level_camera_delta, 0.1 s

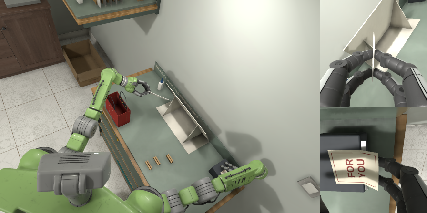R 632 1204 354, -4 100 6, 54 7 -84, 97, tips 19 -105 127, 18 8 147, -18 8 147, -18 -101 130. L 70 998 810, 87 50 5, -25 53 -81, 0, tips 19 6 146, 18 -7 147, -18 -8 146, -18 5 147. Base. Camera 2108, 12 81 57, 99 -15 0

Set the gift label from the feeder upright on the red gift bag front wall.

R499493501500500500461t500536520i500496500m500496500r500505502 L500500500t500487493i500521489m500519490r500481490 B500500500
